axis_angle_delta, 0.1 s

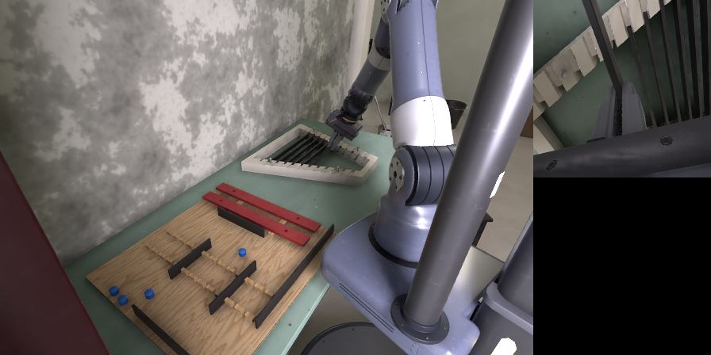R 510 -235 123, 38 9 -92, 87 29 39, 5. Base. Camera -171 535 615, 70 -49 -53, -59 -81 -3

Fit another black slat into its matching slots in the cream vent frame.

position: 1.4 -4.3 -0.8; rotation: 0.12 -0.99 -0.02 1.8; gripper: 0.0
